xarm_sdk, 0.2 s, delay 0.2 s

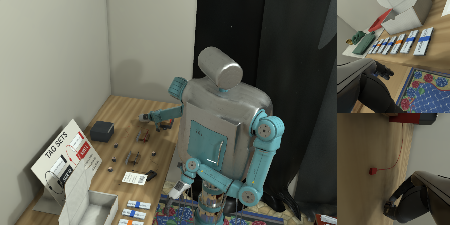R -178 -695 16, -65 -46 -60, 58 -81 0, 3, tips 15 35 124, 16 62 125, 7 44 72. L 282 -33 39, 0 0 -100, -100 0 0, 96, tips 15 12 123, 21 -106 124, 4 -106 125. Base. Camera 1189 688 1254, -65 -56 -52, -67 74 4
right.set_servo_cartesian([-178.3, -695.4, 16.1, 179.9, 52.8, 35.4])
right.set_gripper_position(26)
right.move_thumb(15.2, 34.8, 124.4)
right.move_index(15.6, 61.8, 125.0)
right.move_middle(6.7, 43.5, 72.3)
left.set_servo_cartesian([281.6, -32.5, 38.9, 180.0, 0.0, -90.0])
left.set_gripper_position(850)
left.move_thumb(15.1, 11.9, 123.1)
left.move_index(21.2, -105.6, 124.3)
left.move_middle(4.1, -106.1, 125.3)
base.move(0.0, 0.0, 0.0)

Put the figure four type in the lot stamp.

right.set_servo_cartesian([-178.5, -696.0, 42.4, 179.7, 48.8, 31.5])
right.set_gripper_position(3)
right.move_thumb(15.9, 39.8, 123.0)
right.move_index(16.3, 55.6, 123.6)
right.move_middle(6.7, 43.4, 68.5)
left.set_servo_cartesian([281.4, -32.5, 39.2, 180.0, 0.0, -90.0])
base.move(0.1, 0.0, 0.0)
